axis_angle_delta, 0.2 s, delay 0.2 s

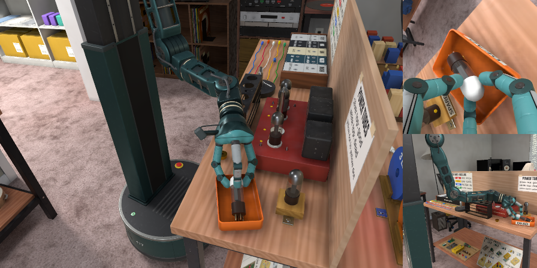R 510 -285 50, 34 -52 -78, -42 66 -63, 28, tips 0 -19 150, 20 12 153, -21 12 153. Camera 712 -711 558, -45 65 -61, 85 53 -6

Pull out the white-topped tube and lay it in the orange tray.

position: 0.0 0.0 -0.5; rotation: 0.74 0.67 -0.11 0.9; gripper: 1.2; thumb: 0.0 -0.2 0.2; index: -0.7 -0.2 -0.3; middle: 0.7 -0.4 -0.4
